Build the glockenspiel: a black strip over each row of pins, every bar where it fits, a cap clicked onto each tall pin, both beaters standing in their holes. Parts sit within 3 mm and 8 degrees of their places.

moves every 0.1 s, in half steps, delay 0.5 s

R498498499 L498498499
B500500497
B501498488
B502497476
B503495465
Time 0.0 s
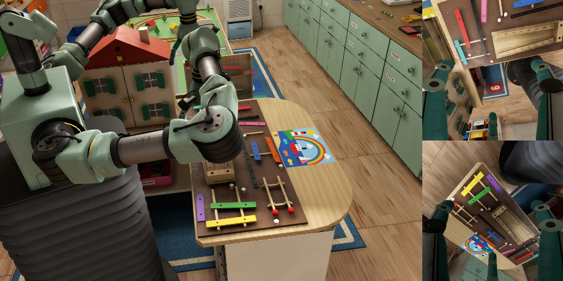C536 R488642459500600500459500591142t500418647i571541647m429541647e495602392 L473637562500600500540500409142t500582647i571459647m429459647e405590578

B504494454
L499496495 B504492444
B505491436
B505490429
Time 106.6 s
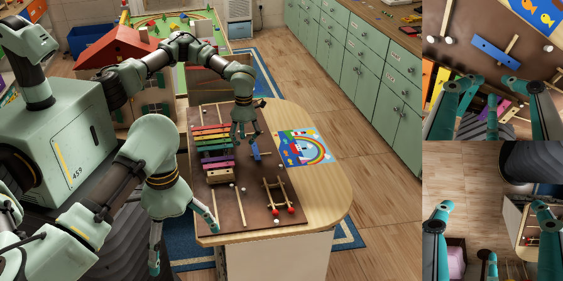C536 R472642364500600500535500594142t500418647i571541647m429541647e430602311 L517695514498600493593499464036t500526647i522487647m478487647e463621560

hold
hold
hold
L498508499
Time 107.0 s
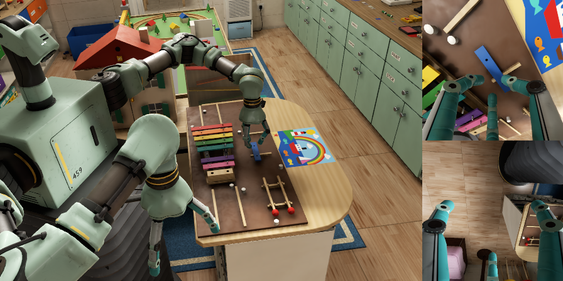C536 R472642364500600500535500594142t500418647i571541647m429541647e430602311 L525701517500600490600500502036t500526647i522487647m478487647e466622558

L497518498
L498524496
L498524496
L498518496e514498492
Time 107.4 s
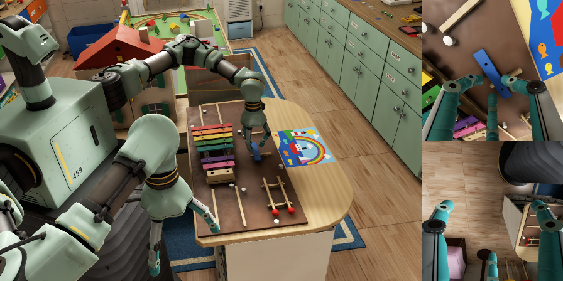C536 R472642364500600500535500594142t500418647i571541647m429541647e430602311 L525704517501599490600500506036t500526647i522487647m478487647e467623557

hold
hold
hold
hold
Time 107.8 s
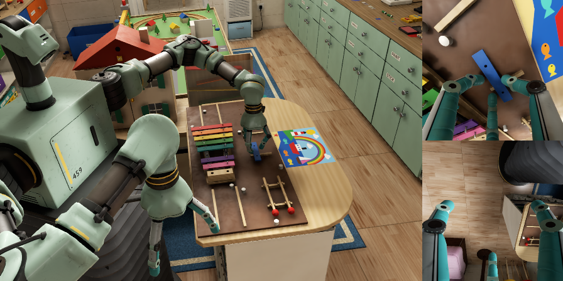C536 R472642364500600500535500594142t500418647i571541647m429541647e430602311 L525707517501599490600500505036t500526647i522487647m478487647e468623557

hold
Lt500495500i496502500m503502500
Lt500494500i495503500m504503500
Lt500494500m504503500
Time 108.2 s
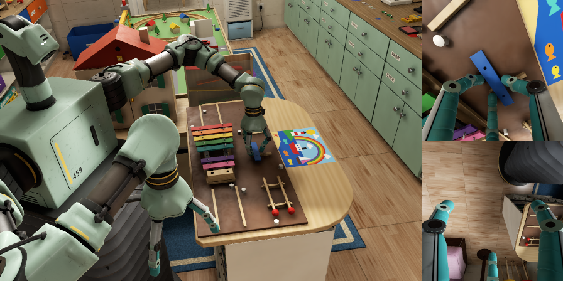C536 R472642364500600500535500594142t500418647i571541647m429541647e430602311 L525709517501599490600500505036t500526647i522487647m478487647e469623556

Lt500499500i495503500m504503500
Lt500500499i495504499m505503499
Li495504499
Li495504499m505503499
Li495504500m504503500
hold
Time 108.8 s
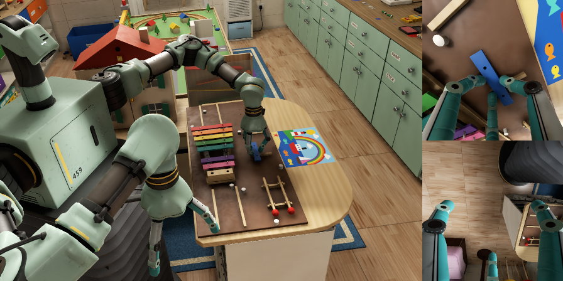C536 R472642364500600500535500594142t500418647i571541647m429541647e430602311 L525709517501599490600500505029t500523647i519488647m480488647e469623556

Li495504499m504503500
Li494505499m505503500
Li494505499m505504500
Li494505499m505504500
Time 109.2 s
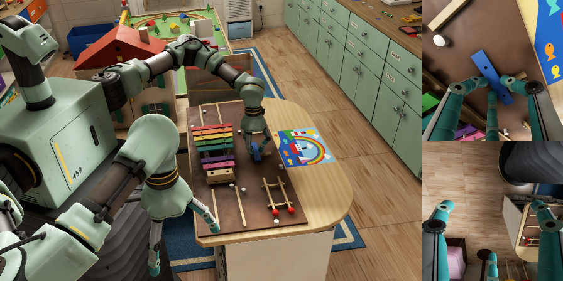C536 R472642364500600500535500594142t500418647i571541647m429541647e430602311 L525709517501599490600500505024t500524647i515490647m484490646e469623556

Lt500498499i493505498m506505499
Lm506505498
Lt500494498i493506496m507505496
Lt500491497i492507494m508506494
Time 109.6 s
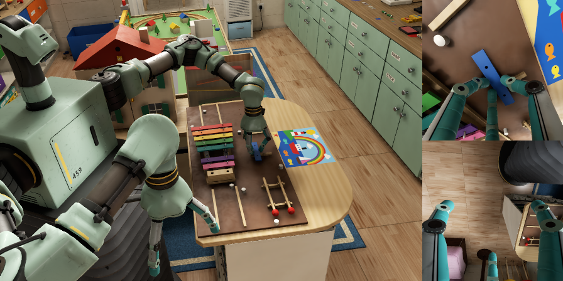C536 R472642364500600500535500594142t500418647i571541647m429541647e430602311 L525709517501599490600500505020t500525647i511492648m488492647e468623556

hold
Li493506495
Lt500495498i492506495m508505495
Lt500494498i491506494m509506495
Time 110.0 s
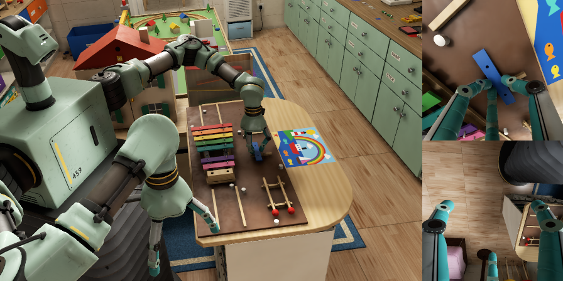C536 R472642364500600500535500594142t500418647i571541647m429541647e430602311 L525709517501599490600500505014t500526647i506494648m492494648e468623556

Lt500493498i490507494m510506494
Lt500492497i489508493m511507493
L497496501t500491497i488508492m512508492
L496478500t500490496i487509491m513508491
L494454499t500489496i486510490m514509491
L481426496500506500500t500488495i485510489m515509490
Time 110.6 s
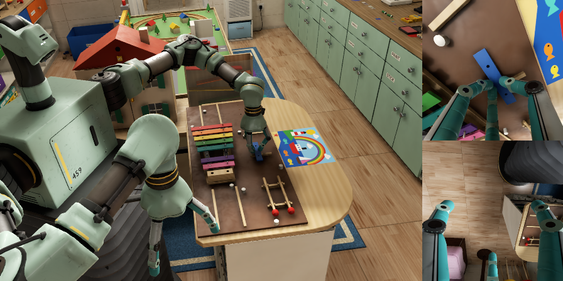C536 R472642364500600500535500594142t500418647i571541647m429541647e430602311 L525709517501599490600499505009t500522646i505495646m493495646e468623556

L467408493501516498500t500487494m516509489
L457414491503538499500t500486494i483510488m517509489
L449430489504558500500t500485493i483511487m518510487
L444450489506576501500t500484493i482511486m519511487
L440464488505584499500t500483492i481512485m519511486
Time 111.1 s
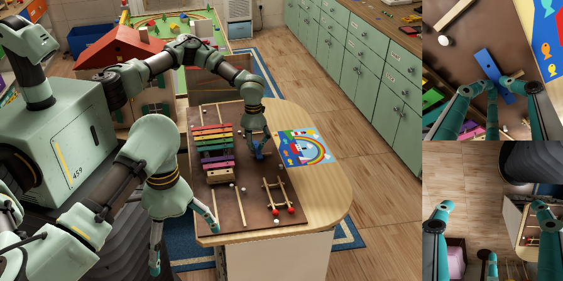C536 R472642364500600500535500594142t500418647i571541647m429541647e430602311 L525705517501599490600500505008t500523646i505496646m494496646e468623557

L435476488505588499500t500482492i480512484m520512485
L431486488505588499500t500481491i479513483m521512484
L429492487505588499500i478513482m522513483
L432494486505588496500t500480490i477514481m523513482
